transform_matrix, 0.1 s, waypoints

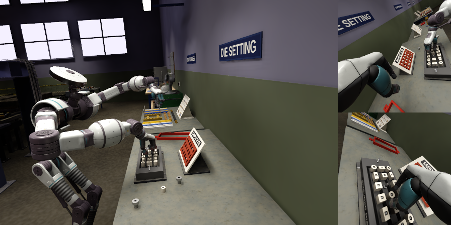R 691 -142 955, 2 4 -100, 48 87 5, 18, tips 21 31 153, 23 85 155, 9 54 91. L 685 296 1185, 15 -13 -98, -74 64 -20, 9, tips 21 -37 153, 24 -79 154, 9 -54 92. Base. Camera 1060 -1370 1497, -17 96 -22, 98 16 -8
right matrix: -0.875 0.484 0.023 0.691 0.485 0.874 0.042 -0.142 0.000 0.047 -0.999 0.955; gripper: 0.018; thumb: 0.021 0.031 0.153; index: 0.023 0.085 0.155; middle: 0.009 0.054 0.091
left matrix: -0.655 -0.741 0.148 0.685 -0.756 0.641 -0.135 0.296 0.006 -0.200 -0.980 1.185; gripper: 0.009; thumb: 0.021 -0.037 0.153; index: 0.024 -0.079 0.154; middle: 0.009 -0.054 0.092
base: 0.000 0.000 0.000

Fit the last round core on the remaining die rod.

right matrix: -0.873 0.487 0.023 0.692 0.488 0.872 0.043 -0.151 0.001 0.048 -0.999 0.973; gripper: 0.023; thumb: 0.021 0.027 0.153; index: 0.022 0.087 0.154; middle: 0.009 0.054 0.092
left matrix: -0.655 -0.741 0.148 0.684 -0.756 0.641 -0.135 0.296 0.005 -0.200 -0.980 1.185; thumb: 0.021 -0.038 0.153; index: 0.024 -0.078 0.154; middle: 0.009 -0.055 0.093
